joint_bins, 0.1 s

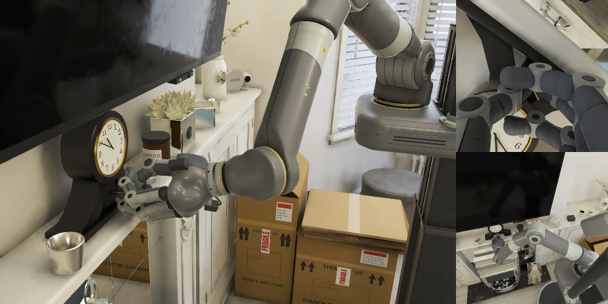R joints -59 56 9 89 97 -81 -138, 574 548 1135, 96 0 -27, -15 83 -53, 1, tips 0 -12 176, 30 -20 144, 0 12 177, -30 -20 144. Torso joints 938. Camera 195 1231 1504, 24 -90 -35, -96 -27 2

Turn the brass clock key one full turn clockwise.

127 128 126 128 129 129 166 0 128 128 128 128 128 128 128 128 128 128 128 128 128
